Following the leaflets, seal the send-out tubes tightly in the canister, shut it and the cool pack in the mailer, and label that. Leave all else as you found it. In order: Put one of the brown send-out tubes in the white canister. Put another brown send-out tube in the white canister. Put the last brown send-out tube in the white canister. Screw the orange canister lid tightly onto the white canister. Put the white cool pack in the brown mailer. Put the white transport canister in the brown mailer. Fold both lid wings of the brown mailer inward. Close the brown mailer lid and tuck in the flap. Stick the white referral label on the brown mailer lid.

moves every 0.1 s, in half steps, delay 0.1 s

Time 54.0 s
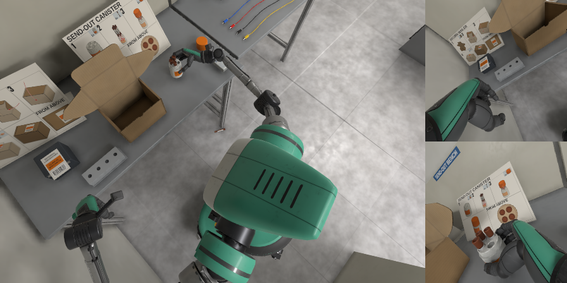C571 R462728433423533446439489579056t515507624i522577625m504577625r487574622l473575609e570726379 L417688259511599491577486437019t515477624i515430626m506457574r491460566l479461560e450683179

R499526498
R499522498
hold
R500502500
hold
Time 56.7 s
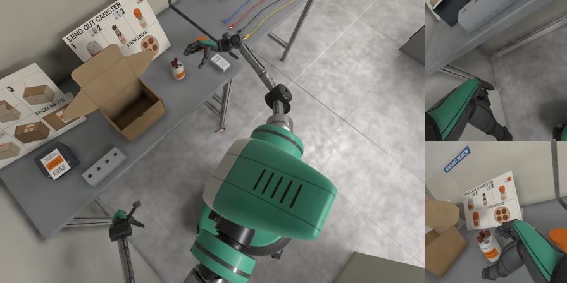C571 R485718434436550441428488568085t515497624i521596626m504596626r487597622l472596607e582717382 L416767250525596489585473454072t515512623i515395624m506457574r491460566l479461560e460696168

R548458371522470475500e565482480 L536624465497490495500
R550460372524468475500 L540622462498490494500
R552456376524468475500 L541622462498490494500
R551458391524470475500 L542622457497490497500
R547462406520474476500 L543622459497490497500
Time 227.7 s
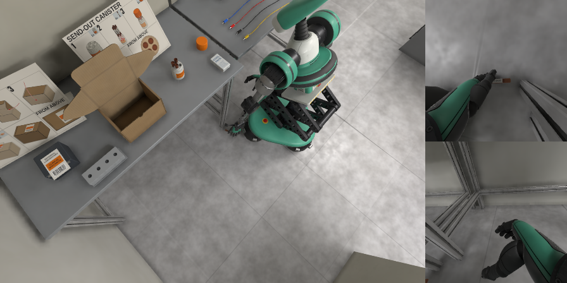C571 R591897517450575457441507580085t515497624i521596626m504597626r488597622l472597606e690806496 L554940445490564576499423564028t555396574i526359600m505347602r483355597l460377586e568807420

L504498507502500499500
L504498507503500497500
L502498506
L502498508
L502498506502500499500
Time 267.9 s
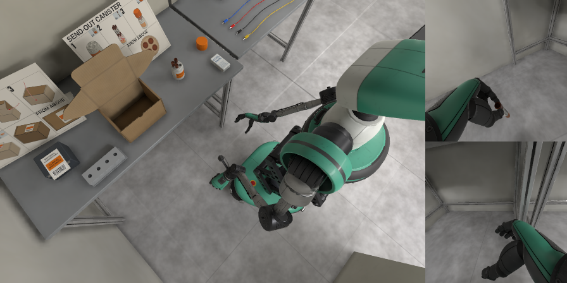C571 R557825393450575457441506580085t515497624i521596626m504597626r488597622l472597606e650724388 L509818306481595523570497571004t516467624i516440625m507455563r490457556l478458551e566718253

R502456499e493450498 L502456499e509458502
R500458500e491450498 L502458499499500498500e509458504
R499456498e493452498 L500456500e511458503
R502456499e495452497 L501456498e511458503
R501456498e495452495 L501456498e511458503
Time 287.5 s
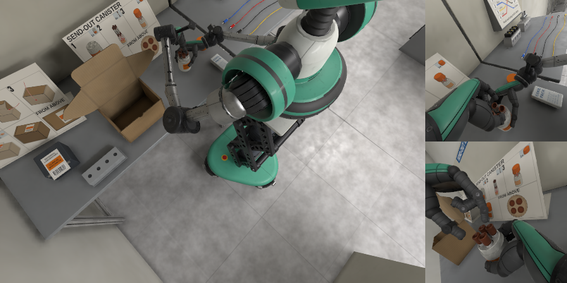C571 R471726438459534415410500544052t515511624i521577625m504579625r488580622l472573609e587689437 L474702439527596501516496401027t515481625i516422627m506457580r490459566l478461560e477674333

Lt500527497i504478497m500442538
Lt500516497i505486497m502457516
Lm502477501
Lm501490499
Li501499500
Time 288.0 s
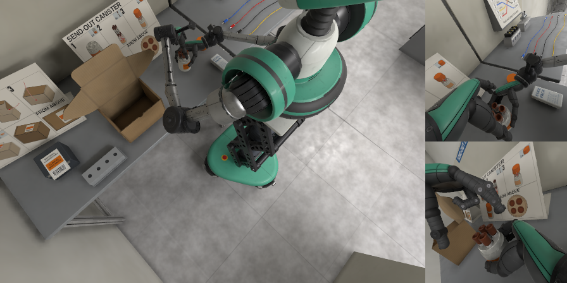C571 R471726438459534415410500544052t515511624i521577625m504579625r488580622l472573609e587689437 L474702439527596501516496401096t515512623i523395624m506398625r490459566l478461560e477674333

R515498494 Lt500496501i501507501m500505500
R541498483497500503500 Lm500505500
R574498468 L507504511499502502500t500495501m500505500
R603496453496502499500e622522484 L517516533500504506500t500494501i500501500
R617496443497502497500e638512481 L531532560501506512500t500488502i499504501m500505500r500500498l501500498
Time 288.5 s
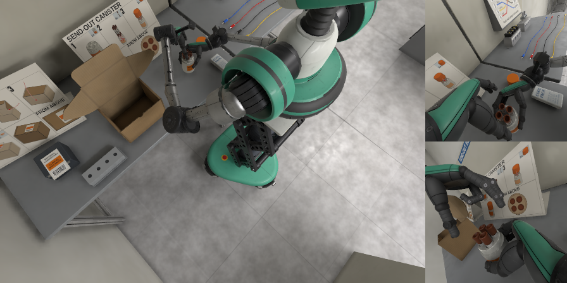C571 R481726434458533415410499544052t515511624i521577625m504579625r488580622l472573609e603693435 L475703440526596500515496401091t515507624i524402625m506400625r490459566l478461560e477675336

R621500440499502496500 L542546586502508516500t500498500i500501500m500502500r500501500l501500500
R602502448502500499500t501536492i500483497l499500500 L551550606501510520500t500502499i500499500
R576504461502496501500 L555548618501510520500t500505499m500499500r500500501l500500501
R546504477 L555548618502510522500
R518502491 L553552610503510520500
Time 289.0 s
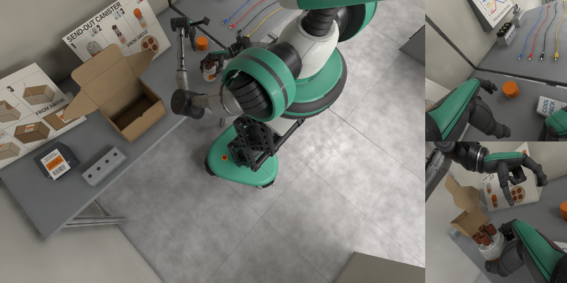C571 R506726421458535416410500545052t515511624i521577625m504579625r488580622l471574609e627692430 L485714464513599499508498400087t515504624i524402626m506402625r490460566l479461560e486675359

R503500497 L542556586503508518500
L525558553504506515500
L510548522503504512500
L503526505
hold
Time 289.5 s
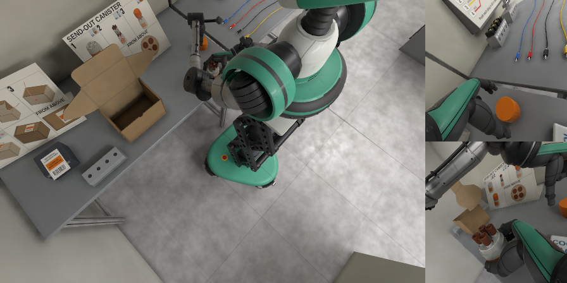C571 R507726421459534416410500544052t515511624i521577625m504579625r488580622l471574609e627692430 L492727479500600499502499400088t515505624i524402626m506402625r490460566l479461560e494673371

hold
hold
Rr500494499l501500500 L500520500
L500540500
L500552500
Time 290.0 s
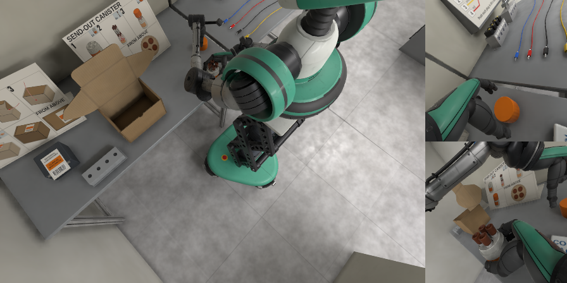C571 R507726421459534416410500544052t515511624i521577625m504579625r487580622l471574609e627692430 L492730479500600500502500400088t515505624i524402626m506402625r490460566l479461560e495674372

Rt502535492l501498500 L500544500
L500528500
L502510499
hold
Rt500536492l500500499
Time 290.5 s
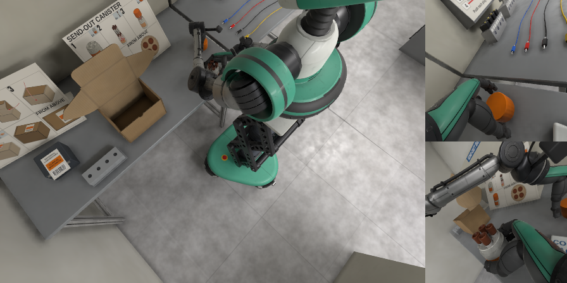C571 R507726421459534416410500544052t516511624i521577625m504579625r487579622l472573609e627692430 L492737479500600500502500400088t515505624i524402626m506402625r490460566l479461560e497674372

hold
Lt500495500i500505500m500506500
Lt500489500i500510500m500511500
Lt500489500i500511500m500512500
Lt500489500i500510500m500512500
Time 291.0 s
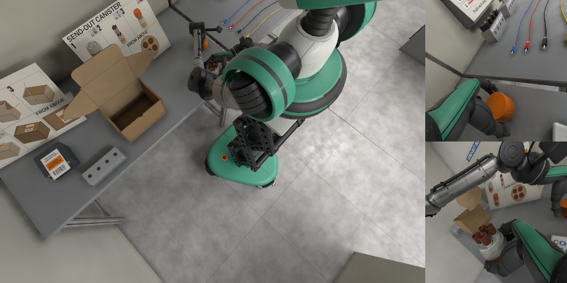C571 R507726421459534416410500544052t516511624i521577625m504579625r487579622l472573608e627692430 L492737479500600500502500400077t515500625i524407626m506408625r490460566l479461560e497674372

Lt500489500i500511500m500511500
Lt500490500i500510500m500505500
Lt500496500i500501500
Lt501482498i499505499m500508498r500500497l500499498
Lt502469494i498512498m500514496l501500497
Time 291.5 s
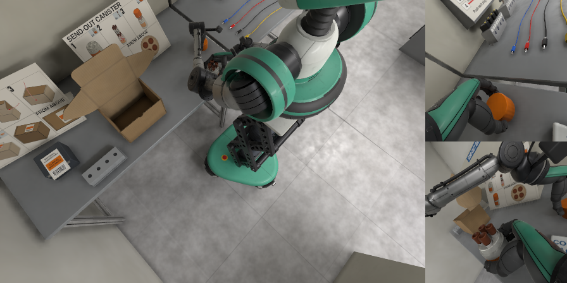C571 R507726421459534416410500544052t516511624i521577625m504579625r487579622l472573608e627692430 L492737479500600500502500400058t515491625i524418626m506418625r490460566l479461560e497674372

Lt502466493i499515498m500516496r500500497l501500497
Lt502464492i499519497m500520495r500500497l501500497
Lt502465492r500500497
L500488500r500500497l500500498
L500466500r500500497l500500498
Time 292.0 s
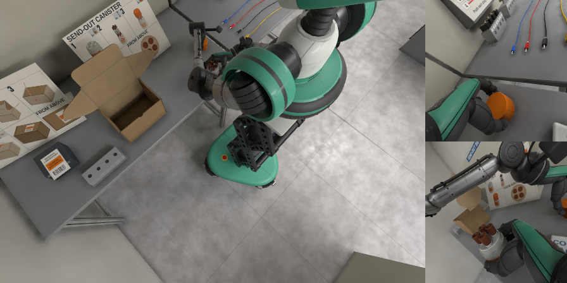C571 R507726421459534416410500544052t516511624i521577625m504579625r487579622l472573608e627692430 L492737479500600500502500400055t515489625i525419625m506419625r490460561l479461555e497674372

L500452500
L500450500r500499497l500499498
Rt499536491m501485495l501500501 L499464498
L500480500
L500494500m500519495r499499499l500499499
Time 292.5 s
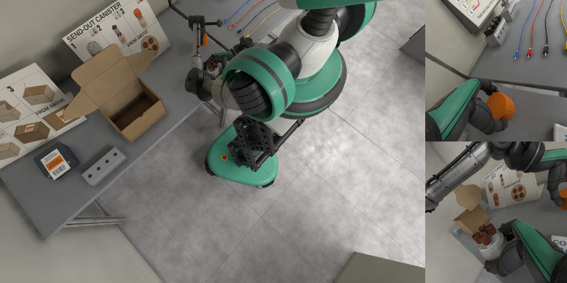C571 R507726421459534416410500544052t515511624i521577625m504579625r487579622l472574609e627692430 L492728479500600500502500400055t515489625i525419625m506419625r491459557l479460552e494674371

hold
Rt500536492i499484497l500498500
R502500499500498500500 Li497517498r500499499l500499499
R504498499501486502500
R506498500502470501500
R507496502502456501500
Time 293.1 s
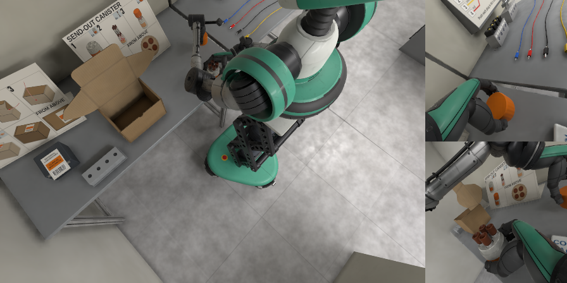C571 R508726420464534413408499538052t515511624i521577625m504579625r487579622l472573609e624692432 L492727479500600500502500400055t515489625i524418625m506419625r490458556l478458551e494674371

R509498502502448501500 L498498499
R511498501502446501500 L492486486498498499500
R510500499502444501500m501485496r501494499l501500500 L485470469497496497500
R510502499502444501500 L479448444496492493500
R510502497502444501500 L475432424495488491500
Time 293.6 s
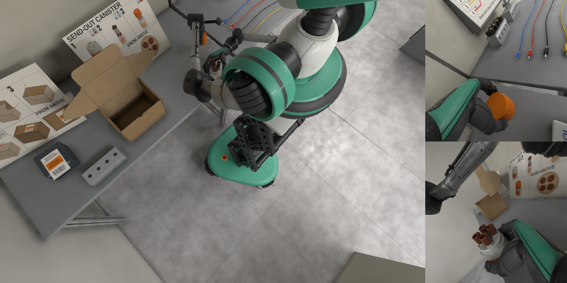C571 R511726420499535406400498500052t515511624i521577625m504579625r487579622l472573609e612690441 L490725477501600499503499400055t515489625i524418625m506419625r490458556l478458551e492674369

R512504497504444501500l500498500 L479420408494482491500e453504426
R511506495504444501500 L492416401494478493500
R511508495504444501500 L516418398495474495500
R509508495502446501500l500499500 L543428397495472497500
R508506498502456501500 L566438399496470499500
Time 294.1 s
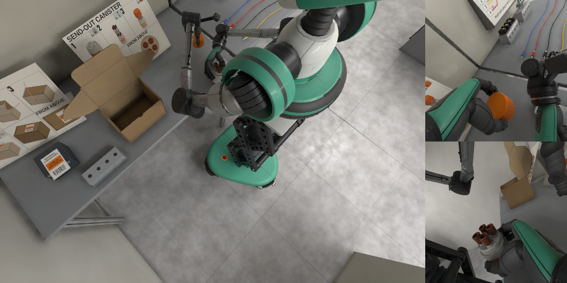C571 R516728420546537419414497449052t515511624i521577625m504579625r488579622l472573609e584683447 L489704452507600497521496402055t515489625i524418625m506419625r490458556l478458551e482677347

R508504498502468499500 L579448402498468501500
R506504498502482499500 L585456402498468501500
L587466402499466502500
L579482408498462507500
L564500421499460511500
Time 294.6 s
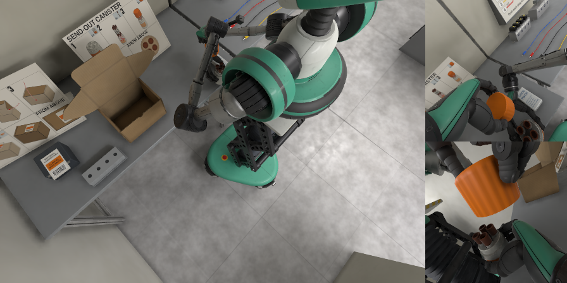C571 R518729420561537430425497433052t515511624i521577625m504579625r488579622l472573609e576680446 L509693428506600500548497412055t515489625i524418625m506419625r490458556l478458551e487683337

L540520448499468511500
L520536474500478506500
L506544492499488502500
L502544499
L502528499
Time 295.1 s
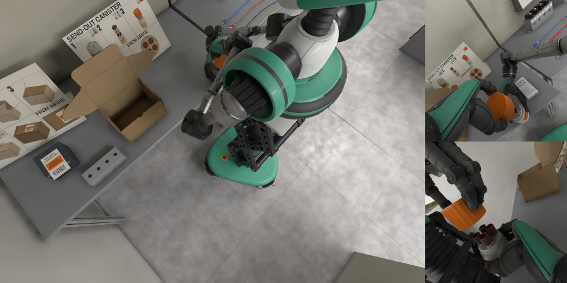C571 R518729420561537430425497434052t515511624i521577625m504579625r488579622l472573609e576680446 L516700419500600501565501424055t515489625i524418625m506419625r490458556l478458551e492686332

hold
hold
L500500500
hold
L499504502
L498508509
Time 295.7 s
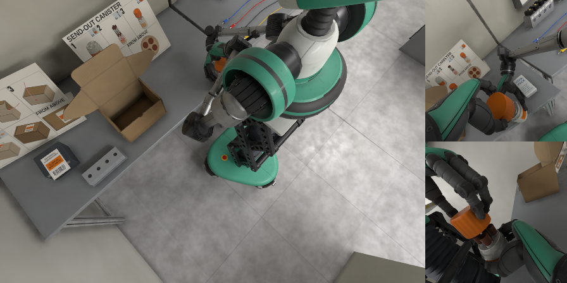C571 R518729420561537430425497434052t515511624i521577625m504579625r488579622l472573609e576680446 L516702419500600500565500424055t515489625i524418625m506419625r490458556l478458551e492686332

L499516511
L500524506
L502530499e497498490
L501528498
L500520500
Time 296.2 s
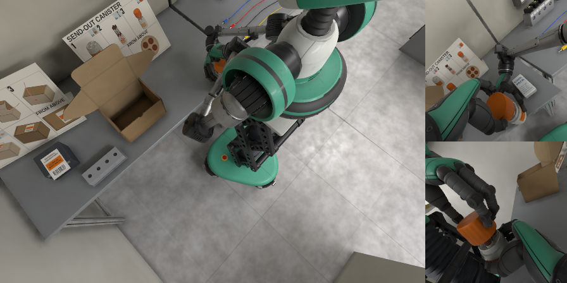C571 R518729420561537430425497434052t515511624i521577625m504579625r488579622l472573609e576680446 L516708420500600500565500424055t515489625i524418625m506419625r490458556l478458551e492686330

L500510500
hold
hold
hold
L500502500
L501506502
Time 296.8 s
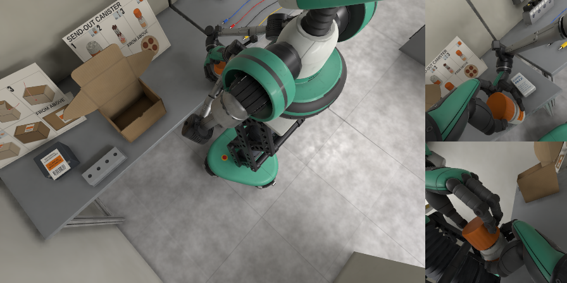C571 R518729420561537430425497434052t515511624i521577625m504579625r488579622l472573609e576680446 L516710420500600500565500424055t515489625i524418625m506419625r490458556l478458551e492686329

L501514502
Rt501536492i500484498l500500499 L501516502
L500512500
hold
hold
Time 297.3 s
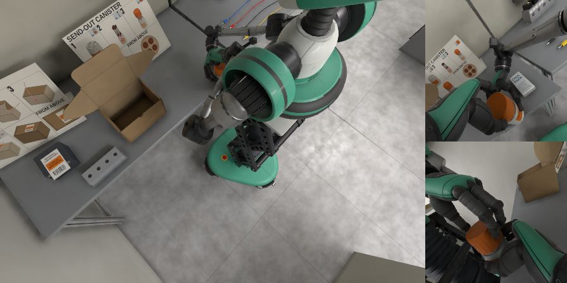C571 R518729420561537430425497434052t515511624i521577626m504579625r488579622l471574608e576680446 L516713421500600500565500424055t515489625i524418625m506419625r490458556l478458551e492687329

Lt501472495i499514499m500514497r500499500
Lt500491499i499505500m500505499r500499500
Lt500501500i500499500m500499500r500501500
Lt500501500r500501500
Lt500501500i500498500m500498500
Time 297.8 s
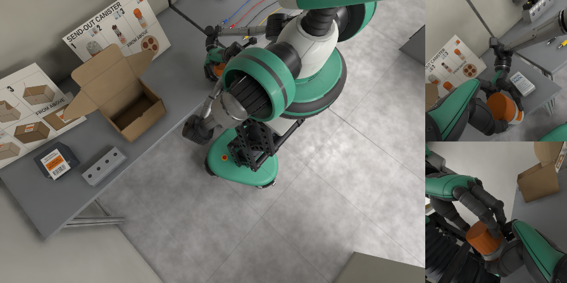C571 R518729420561537430425497434052t515511624i521577626m504579625r488579622l471574608e576680446 L516713421500600500565500424060t515492625i524417626m506418625r490458556l478458551e492687329

Lt500501500i500497500m500498500
Lt500505500i500494500m500494500r500500501l500501501
Lt500506500r500500504
Lt500503500i500498500r500501504l501502505
Lt500499500r500501507l501501504
Ll501501506
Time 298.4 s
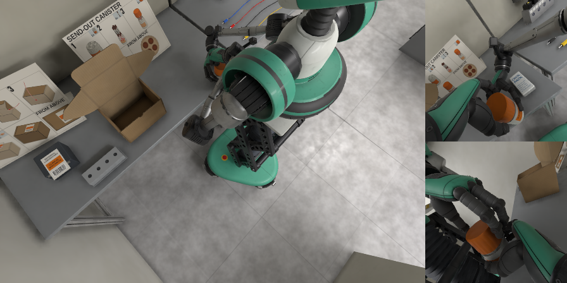C571 R518729420561537430425497434052t515511624i521577626m504579625r488580622l471574608e576680446 L516713421500600500565500424070t515496625i524412626m506412625r490459561l479460555e492687329

L499500498r500501505l500501504
L499502498r500500502
Lr500500502l500500502
hold
hold
Lt500495500i500505500m500506500
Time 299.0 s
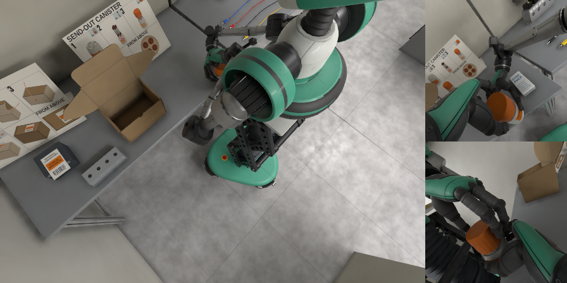C571 R518729420561537430425497434052t515511624i521577626m504579625r488580622l471574608e576680446 L515713420500600500565500424068t515495625i524412626m506412625r490460566l479461560e492687328

Lt500490500i500510500m500511500
Lt500489500i500511500m500512500
Lt500501500i500503500m500503500
Lt500487499i499504499m500503499r500500498l500500499
Lt501473496i498510499m500509497r500500497l500500497
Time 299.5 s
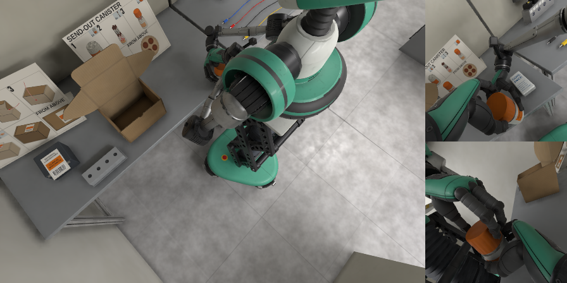C571 R518729420561537430425497434052t515511624i521577626m504579625r488579621l472574608e576680446 L515713420500600500565500424058t515491625i524418626m506420625r490460566l479461560e492687328

Lt502463492i498515498m500514496l501500497
Lt502466493i499516498m500515496r500500497
Rt502536492i499484497l501500500 L500500500500516500500t503464492i499520497m500518496r500500497l501499498
L500504500500544500500m500518495l500500498
L500506500500574500500r500500497l500500498
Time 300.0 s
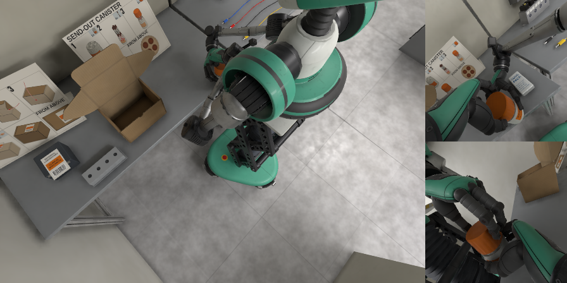C571 R518729420561537430425497434052t515511624i521577626m504579625r488579622l472574608e576680446 L516713420500600500555500417055t515489625i524418625m506420625r490460561l479460555e489685326

L499506498500596500500t503464491l500500498
L499504498500608500500i498519497r500500497l500499498e423424467
L499502498501614498500
L501502498501614498500r499499498l500499498
L499502498499612498500
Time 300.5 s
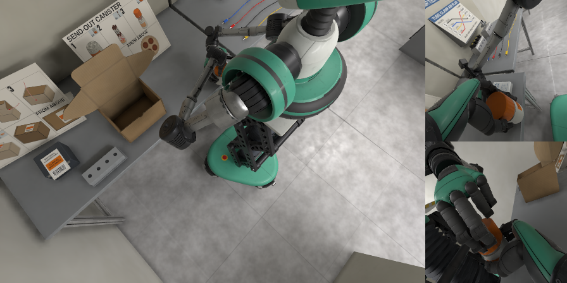C571 R518729419561537430425497434052t515511624i521577626m504579625r488580621l472574608e576680446 L516714420499600500469500405054t516488624i524418625m506420625r490459558l479459553e473668321

L499502498499612498500
L500502500499614498500r500499499l500499499
L500502500499614498500
L501502498499614498500
L501500498500614500500r500498499
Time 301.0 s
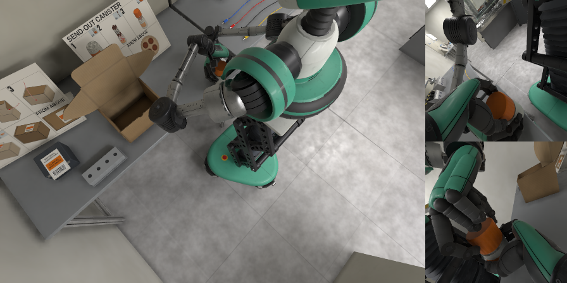C571 R517729419561537430425497434052t516512624i521577626m504579625r488579621l472574608e576680446 L515714421500600501404500471054t516488624i524418625m506420625r490458556l478458551e468663337

L501500498498614501500
L499500498498614501500
L500500500498612501500
L500500500500606500500
L502498499501592502500e520470575
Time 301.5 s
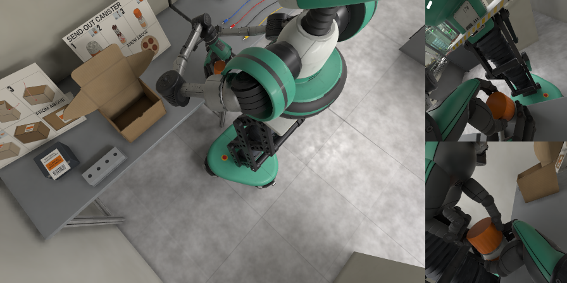C571 R517729420561537430425497434052t517512624i521577626m504579625r488579621l472574608e576680446 L516714420501600500422500562054t515488624i524418625m506420625r490457556l478458551e474660361

L499498498501566502500e508464554
L499498498501534502500
Rt499536492l500499501
hold
hold
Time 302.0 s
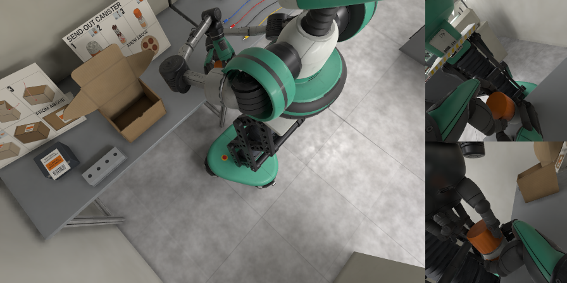C571 R517729420561537430425497434051t517512624i521577626m504579625r488579621l472573609e576680446 L516713420500600500444500583055t515489624i524418625m506420625r490457556l478458551e475655368

L500500500t502472495i498515498m500513497
Rt498535492 Lt500491499i499505499m500505499
Lt500501500i500499500m500499500
Lt500501500m500499500
Lt501501500i500498500m500498500
Lt501501500i500498500m500498500
